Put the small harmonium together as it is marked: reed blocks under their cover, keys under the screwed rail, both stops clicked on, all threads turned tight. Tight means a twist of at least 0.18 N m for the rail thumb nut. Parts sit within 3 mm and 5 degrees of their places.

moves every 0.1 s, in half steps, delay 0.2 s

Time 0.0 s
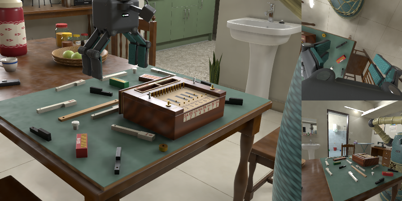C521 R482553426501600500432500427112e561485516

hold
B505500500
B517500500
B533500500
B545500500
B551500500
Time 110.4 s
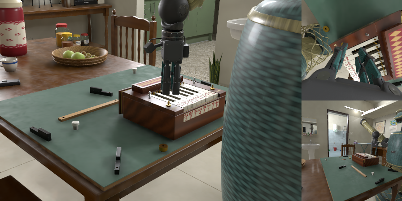C521 R514587499501600501484499599034e602471555

R432502406499424502500
R433504407499424502500
R432506409497426501500
R433514412497424501500
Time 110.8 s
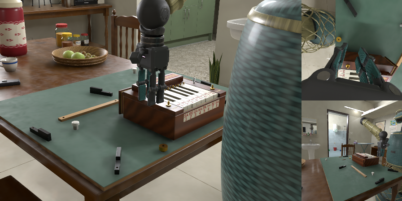C521 R500587479501600501434499575034e577473551

R439536418499426502500
R448558429499432502500
R465574454499444502500
R482576479499458502500
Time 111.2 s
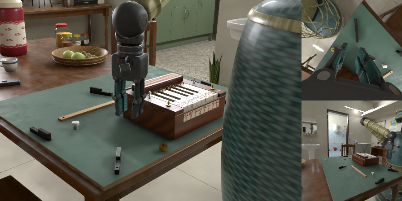C521 R486591461500600501404500530034e553481545

R494558494499476502500
R499536497500490500500
R501518498
hold
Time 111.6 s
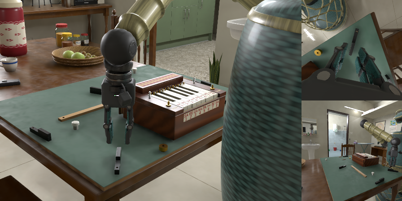C521 R481605454500600500400500498034e540491543

hold
hold
R499508502500500500496
R499520502
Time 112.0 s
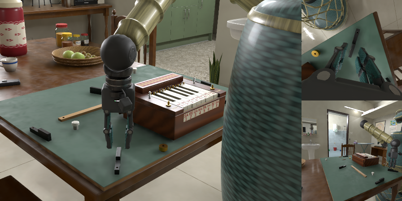C521 R481607454500600500400500497034e538493542

R499532502500502500500
R500536500
R502528501
R502516501
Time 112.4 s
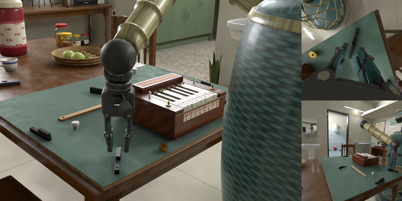C521 R481610454500600500400500497030e537495542

hold
hold
R500500500500500500477
R500500500
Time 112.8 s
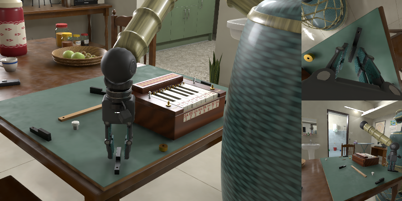C521 R481616455500600500400500498030e535497542

hold
hold
hold
hold
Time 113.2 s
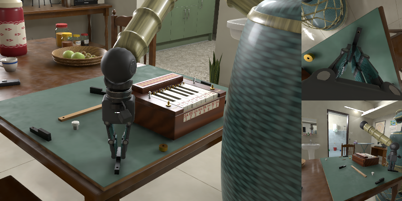C521 R481616455500600500400500498011e535497542

R500488500
R500472500500502500500
R502450501500508500500
R504436505500518500500
R510432514500532500500
